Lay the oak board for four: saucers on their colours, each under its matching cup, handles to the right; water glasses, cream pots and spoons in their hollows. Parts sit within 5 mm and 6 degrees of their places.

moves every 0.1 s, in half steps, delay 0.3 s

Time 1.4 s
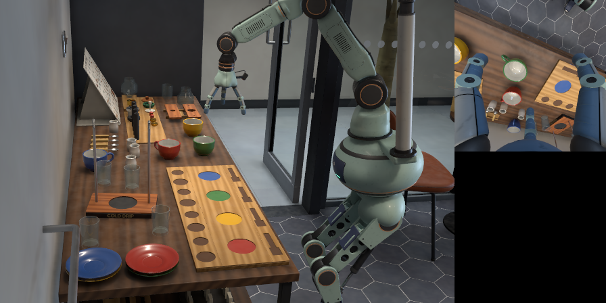C521 R504655759500600500509500400142t500418647i571541647m429541647e580552748

hold
R500492500
R497476500e500478500
R496458499e497456500
R493452499e496444502
R497462500500500500500e494446500
R503472500e490450502
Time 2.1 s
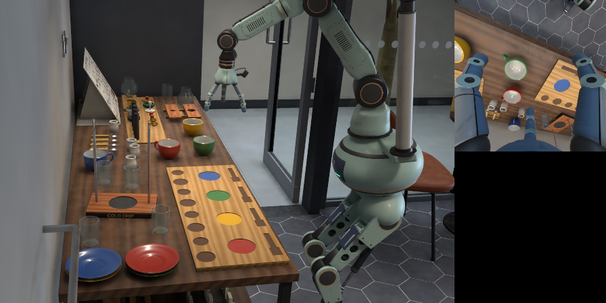C521 R503649759499600500509500400142t500418647i571541647m429541647e580547748

R507490501
R504504501
hold
R503494500500500500500
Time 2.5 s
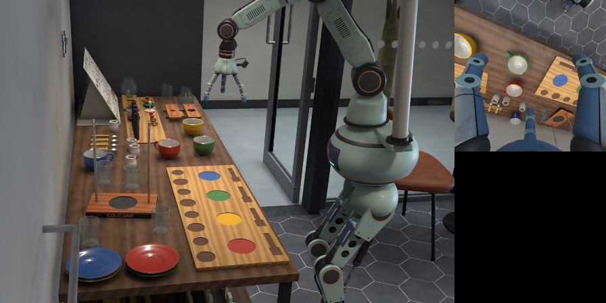C521 R503643759499600500509500400142t500418647i571541647m429541647e578537749

hold
hold
B501499500
B503495500
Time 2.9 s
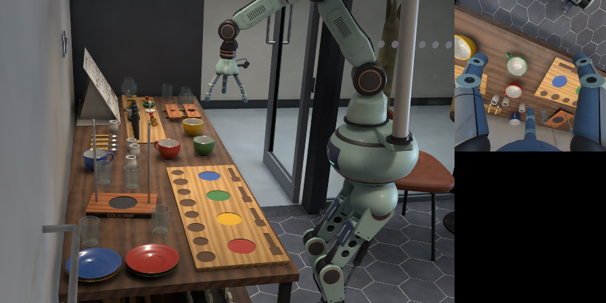C521 R504644759500600500509500400142t500418647i571541647m429541647e578538749

B506491500
B509488500
B511484500
B513480500
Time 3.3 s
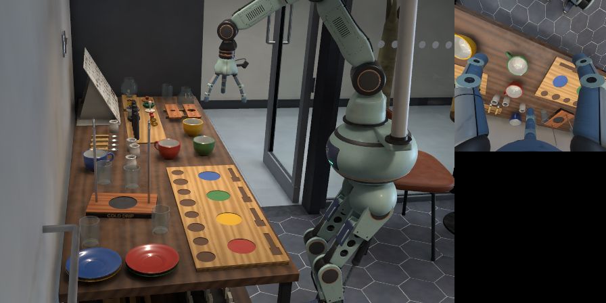C521 R503644760500600500509500400142t500418647i571541647m429541647e577538750

B516477500
B518474500
B519472500
B521470500
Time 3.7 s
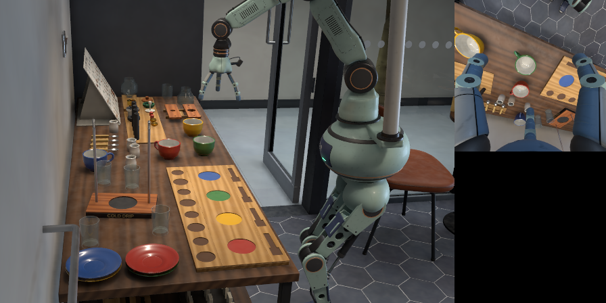C521 R496644768500600500509500400142t500418647i571541647m429541647e570538758

B522467500
B523465500
B524464500
B526463500
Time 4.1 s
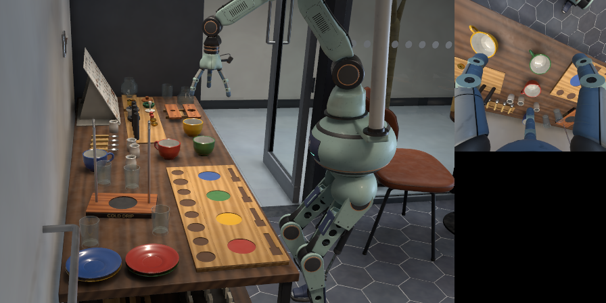C521 R485644781500600500509500400142t500418647i571541647m429541647e560538771

B526463500
B526462500
B526462500
B525463500
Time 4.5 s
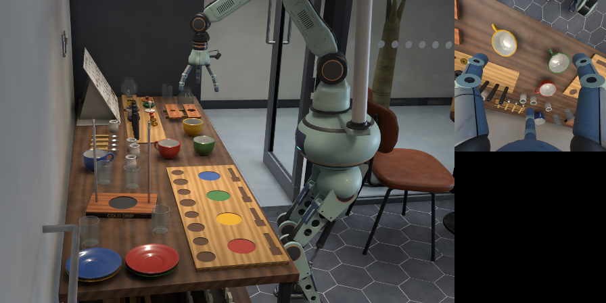C521 R473644796500600500509500400142t500418647i571541647m429541647e547538786

B524464500
B524466500
B523468500
B521469501
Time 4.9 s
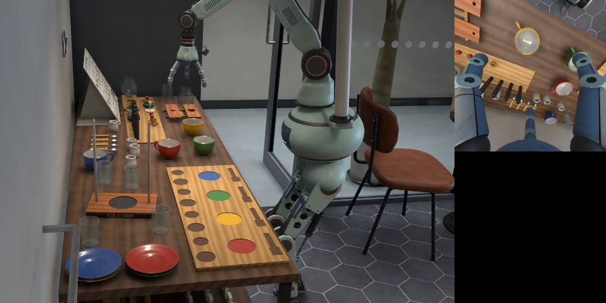C521 R460644812500600500509500400142t500418647i571541647m429541647e535538802

B519471501
R503498500 B517474500
B515478499
B513481500
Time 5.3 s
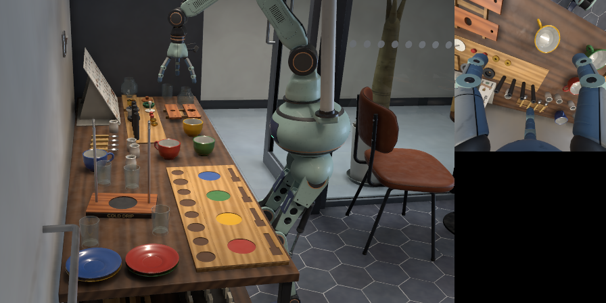C521 R449644824500600500509500400142t500418647i571541647m429541647e524538815

B511484500
B509487500
B506491500
B503495500
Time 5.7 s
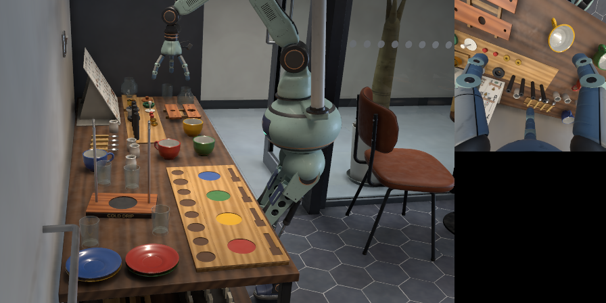C521 R443644833500600500509500400142t500418647i571541647m429541647e517538823

hold
hold
hold
hold
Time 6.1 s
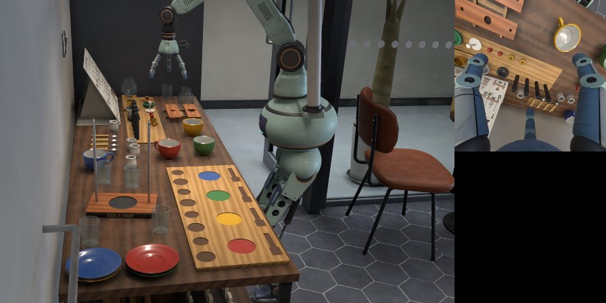C521 R441644835500600500509500400142t500418647i571541647m429541647e515538825

hold
R487488494499494502500t500509500i492495500m508495500
R471478488497486503500t500512500i490494500m510494500
R455488483499478504500t500511500i491495500m509495500
R441506477499472507500t500508499i491495499m509495499
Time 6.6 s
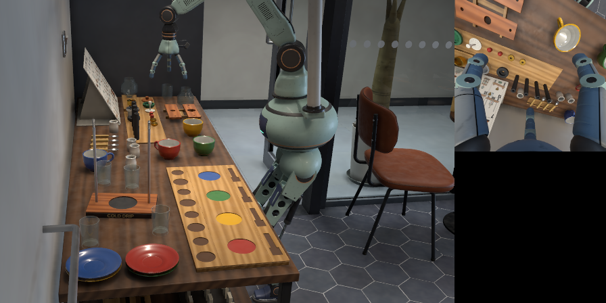C521 R441643835500600500510500400142t500419647i570541647m430541647e515538825

R434518473499472507500t500506500i491495500m509495500
R431522473498472506500t500505500i491495500m509495500
R429528472498474506500t500506500i490494500m510494500
R425532471499476507500t500507500i490494500m510494500
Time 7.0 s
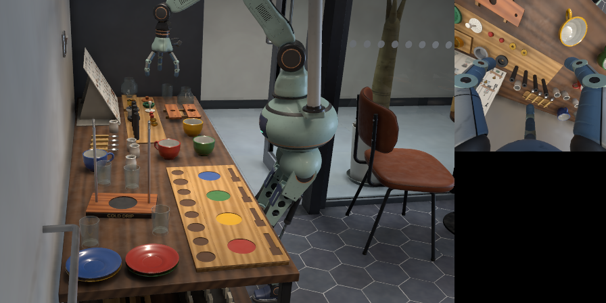C521 R430642831496600498527499404117t500433647i557533647m443533647e508543824

R424534470499478507500t500508500i490494500m510494500
R426536469499478507500t500508500i490494500m510494500
R431538470499474510500t500508500i490494500m510494500
R435540474499472510500t500508500i490494500m510494500
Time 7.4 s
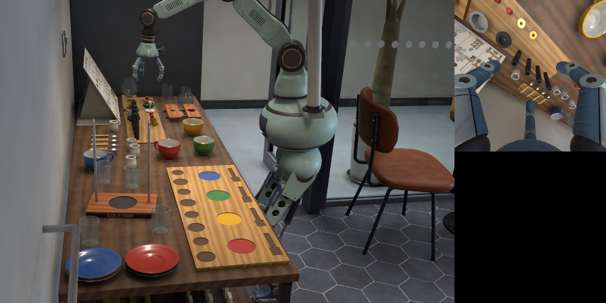C521 R413648824493600496545500411094t500441647i546526647m455526647e497555822

R438548477499472510500t500508500i495498500m505498500
R443558478499472510500t500511500i495498500m504498500
R449566480501474508500t500512500
R455572483501476508500t500503499i494496498m506496498
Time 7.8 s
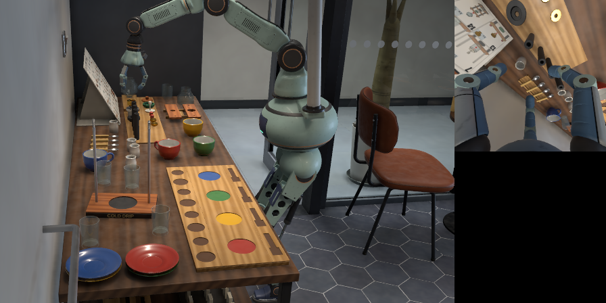C521 R398657818488599494562503422069t500451647i534519647m466519647e487570820

R466580487501478508500t500509497i485491495m516491495
R478580492501482508500t500504499i496497499m504497499
R488570495500486506500t500510499i492495498m508496498
R494552498502492504500t500499502i509505503m492505503
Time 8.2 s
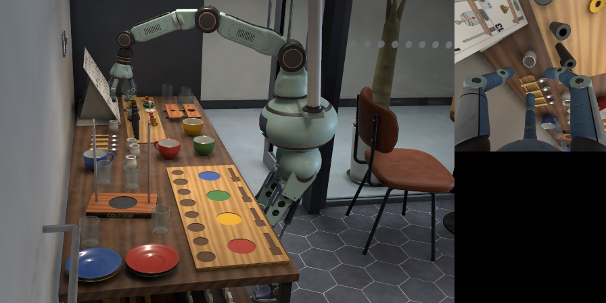C521 R387672814484598492576507436055t500461646i529517646m471517646e480588819

R497528500i508505502
R500510500
hold
hold
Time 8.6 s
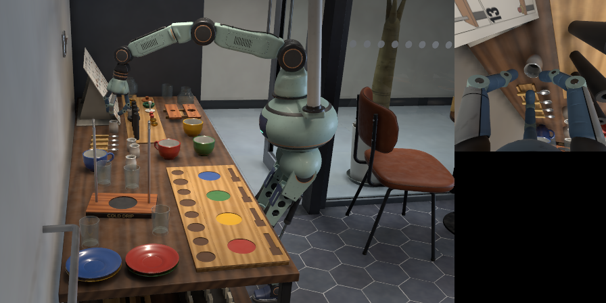C521 R385686813482598491581510443045t500467646i525514646m475515646e478595819

R501520498499498502500
R501540498
R501548498
R500542500t500507500i495497500m506496500
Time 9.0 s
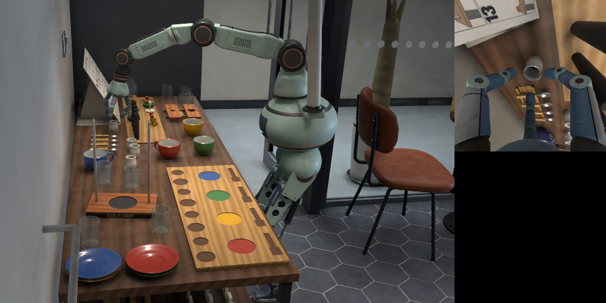C521 R385687813481598491581510443054t500465647i530518646m470518647e478596819

R500532500t500513500i490494500m511493500
R500518500t500513499i490494500m511493499
Rt500506499i490494500m506497499
Rt500502499i499499499
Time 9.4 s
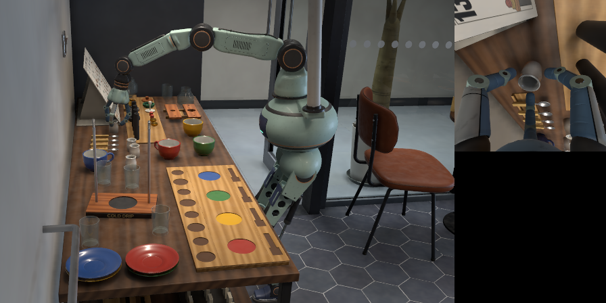C521 R385696813481598491582510443048t500468647i528516646m472516647e477602819

Rt500507497i493496496m508496496
Rt500512495i487492493m515492493
Rt500515494i483490492m518490491
Rm517491492
R500496500
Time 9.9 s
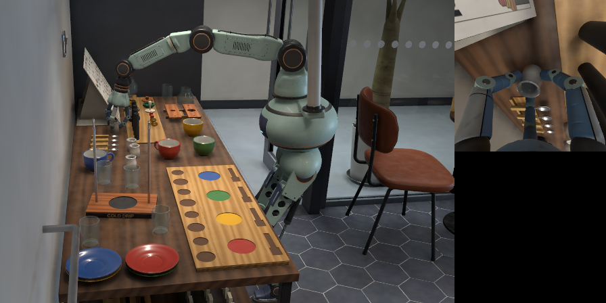C521 R385698813481598491582511443034t500476646i523513646m479512646e477602819

R500472500
R500442500t500513495
R503414497
R508402491
R518400476
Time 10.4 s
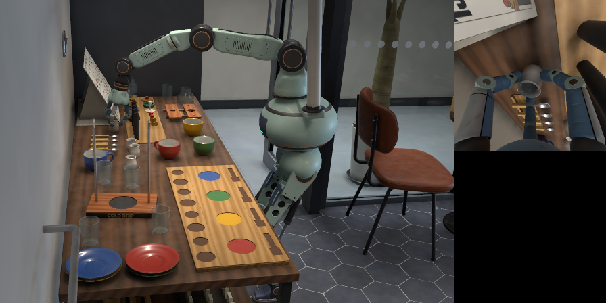C521 R385691813481598491582511443034t500476646i523514646m479512646e478597819

R530410458500502500500
R543430440
R553452427500502497500
R560474420
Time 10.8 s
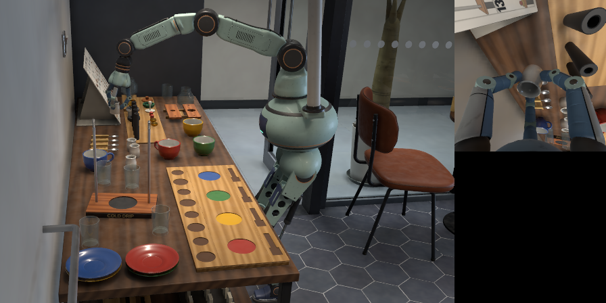C521 R389670807480598491581511443034t500476646i523514646m479512646e483579816

R562494417500502500500
R564504415500502500500
R564506415
R564508415498502499500i484489493m516490493
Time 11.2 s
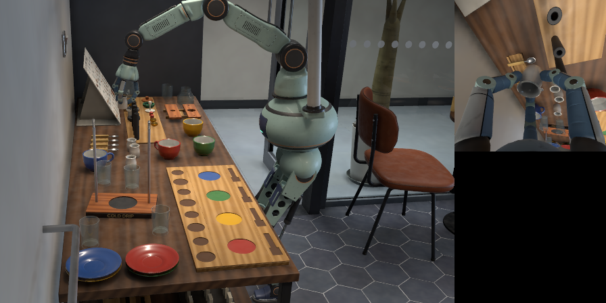C521 R402664790480598491580511441034t500476646i523514646m479512646e491564808

R564508415
R562508414
R564508415500502500500
R562508417
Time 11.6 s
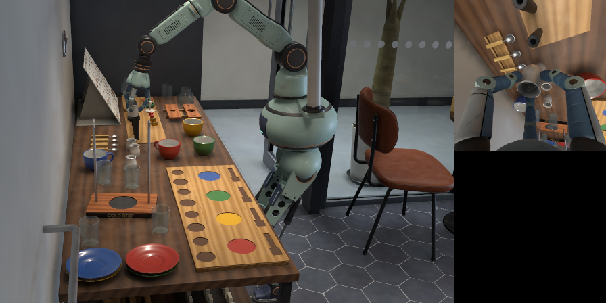C521 R416666771480598491579511440034t500476646i523513646m480512646e498557799

R564508415
R562508414498502499500
R562508417
R564508415500502500500
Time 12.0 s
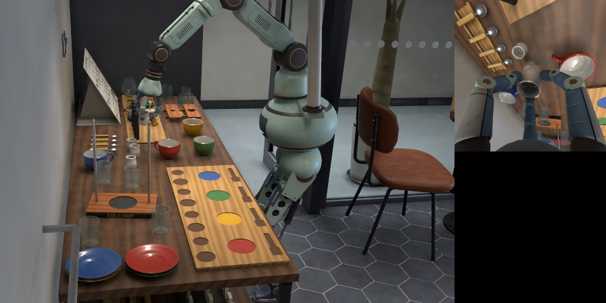C521 R430668752480598491579511439034t500476646i523513646m480512647e504554790

R564508415
R564510415
R564512415498502499500
R562520417
